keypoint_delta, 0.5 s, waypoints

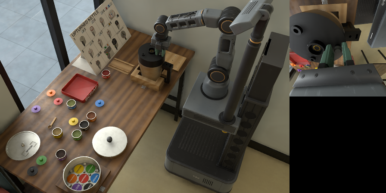R 90 1189 1265, 0 100 -1, 94 0 -35, 24. Base. Camera 1420, 0 78 62, 100 0 0

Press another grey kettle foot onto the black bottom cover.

R502460520494501496505501502 B500500500
